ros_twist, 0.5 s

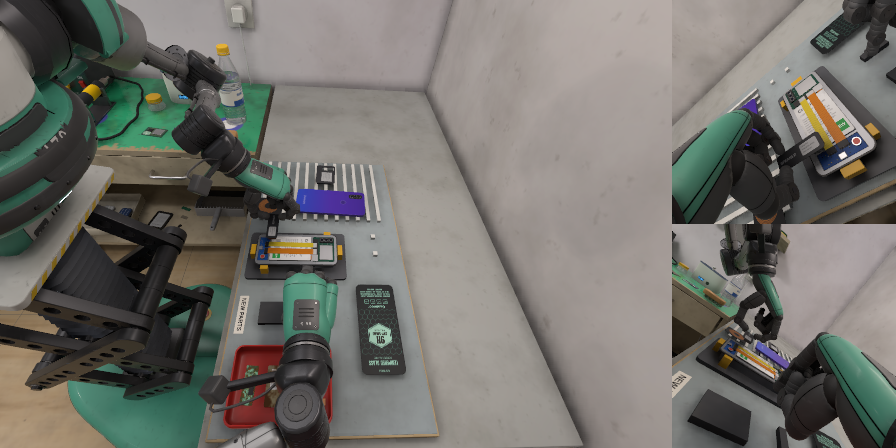R 433 -72 70, -1 64 -77, 1 77 64, 0, tips 21 44 80, 17 48 125, 6 44 74, -10 40 66, -22 39 60. L 371 94 56, 0 1 -100, -100 -1 0, 7, tips 18 -31 106, 18 -62 108, 6 -43 68, -10 -41 60, -21 -40 55. Base. Camera 457 -335 538, 6 65 -75, 100 -2 6

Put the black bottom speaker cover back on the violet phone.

right_twist: {linear: {x: 0.000, y: 0.000, z: 0.000}, angular: {x: 0.00, y: 0.00, z: 0.00}}
right_gripper: {position: 0.000}
right_thumb: {thumb_x: 0.000, thumb_y: 0.000, thumb_z: 0.000}
right_index: {index_x: 0.000, index_y: 0.000, index_z: 0.000}
right_middle: {middle_x: 0.000, middle_y: 0.000, middle_z: 0.000}
right_ring: {ring_x: 0.000, ring_y: 0.000, ring_z: 0.000}
right_little: {little_x: 0.000, little_y: 0.000, little_z: 0.000}
left_twist: {linear: {x: -0.023, y: -0.070, z: -0.018}, angular: {x: 0.00, y: 0.00, z: 0.00}}
left_gripper: {position: 0.003}
left_thumb: {thumb_x: 0.000, thumb_y: 0.000, thumb_z: 0.000}
left_index: {index_x: 0.000, index_y: 0.000, index_z: 0.000}
left_middle: {middle_x: 0.000, middle_y: 0.000, middle_z: 0.000}
left_ring: {ring_x: 0.000, ring_y: 0.000, ring_z: 0.000}
left_little: {little_x: 0.000, little_y: 0.000, little_z: 0.000}
cmd_vel: {linear: {x: 0.000, y: 0.000}, angular: {z: 0.000}}
